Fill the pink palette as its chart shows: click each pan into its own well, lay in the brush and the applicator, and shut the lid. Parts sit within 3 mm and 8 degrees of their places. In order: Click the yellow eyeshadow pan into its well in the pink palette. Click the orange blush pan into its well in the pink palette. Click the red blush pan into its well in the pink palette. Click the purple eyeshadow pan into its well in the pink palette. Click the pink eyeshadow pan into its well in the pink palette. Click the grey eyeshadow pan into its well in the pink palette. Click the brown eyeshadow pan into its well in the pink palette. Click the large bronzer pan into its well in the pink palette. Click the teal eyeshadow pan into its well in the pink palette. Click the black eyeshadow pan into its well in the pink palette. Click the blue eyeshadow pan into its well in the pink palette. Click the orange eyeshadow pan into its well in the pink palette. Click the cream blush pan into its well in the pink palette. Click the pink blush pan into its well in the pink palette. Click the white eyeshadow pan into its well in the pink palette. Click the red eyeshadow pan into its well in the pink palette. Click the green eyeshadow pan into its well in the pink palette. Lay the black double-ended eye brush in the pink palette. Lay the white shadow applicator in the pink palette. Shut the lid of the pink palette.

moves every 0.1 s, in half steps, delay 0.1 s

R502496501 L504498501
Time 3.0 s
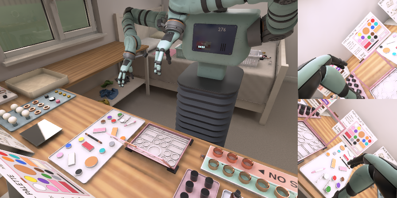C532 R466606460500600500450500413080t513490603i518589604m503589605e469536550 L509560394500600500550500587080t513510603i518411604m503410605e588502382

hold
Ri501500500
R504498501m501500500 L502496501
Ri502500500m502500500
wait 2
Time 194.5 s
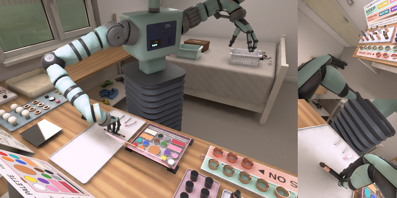C532 R455651412499600501557500582004t512527606i520543606m505546605e397570427 L596560440500600500447500585080t513510603i518411604m503410605e627508522

R600500503498498499500
R599498502t504512497i499498499
R598496499
R599496498499498497500
R599496498
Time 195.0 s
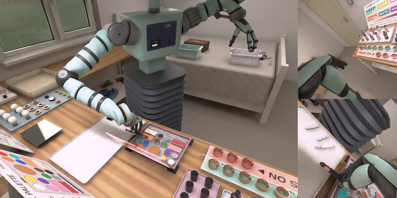C532 R483651412499600500556500583004t512527606i520543606m505545605e413583418 L596560440500600500447500585080t513510603i518411604m503410605e627508522

R599496498500498500500
R599496498
R598496497498498499500
R595496497
R584496500498498499500
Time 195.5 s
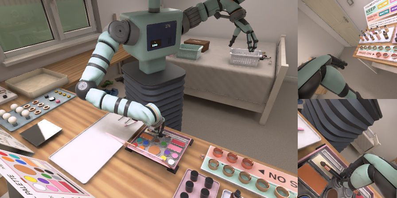C532 R510651410499600500554500584004t512527606i520543606m505545605e436591410 L596560440500600500447500585080t513510603i518411604m503410605e627508522

R567496500
R546498499
R529500500
R513498502
R503496502
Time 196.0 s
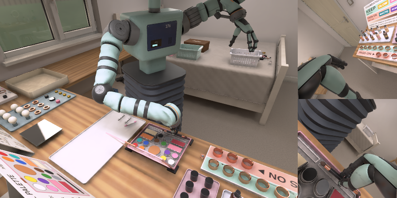C532 R525652409499600500553500585004t513527606i520544606m505545605e448593409 L596560441500600500447500585080t513510603i518411604m503410605e627508522

hold
hold
hold
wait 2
R496498502
hold
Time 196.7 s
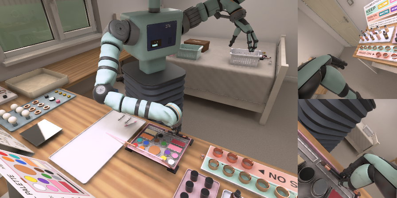C532 R525651410499600500553500585004t513527606i520544606m505545605e447593409 L596560441500600500447500585080t513510603i518411604m503410605e627508522

hold
hold
R501502503500506500500
R502506504501512498500
R501506506501510498500
R501506506500506500500
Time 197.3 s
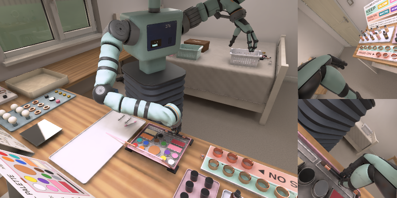C532 R525653410500600501558500582004t513527606i520544606m505545605e446594410 L596560441500600500448500585080t513510603i518411604m503410605e627508522

R501508503
R499508502t502509498i500498499
R499504502t501503499i500499500m500499499
Rt500499500i500501500m500501500
Rt500499500i500502501m500502500
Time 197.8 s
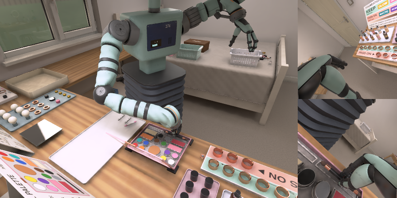C532 R525655410500600501559500581006t513526606i520544606m505545605e447595411 L596560441500600500447500585080t513510603i518411604m503410605e627508522

Rt500499500i500502501m500503501
Rt500498499i500504500m500503500
Rt500496499i499507500m500506500
Rt500500499i499505499m500503500
Rt500502499i500507499
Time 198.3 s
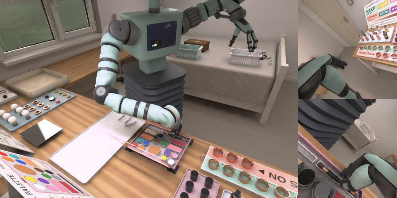C532 R525655410500600501559500581012t512523605i519546607m505550605e447595411 L596560441500600500447500585080t513510603i518411604m503410605e627508522

Ri501504499
Rt500503500i501504499
R498496499i501503500
R497494498i501503500
R497490498
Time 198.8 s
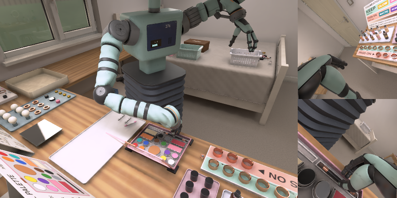C532 R525655410500600501559500581012t512527605i520551605m505551605e447595411 L596560441500600500447500585080t513510603i518411604m503410605e627508522

R498488499i501500500m501501500
Ri500499500
R499494502
R499496502
hold
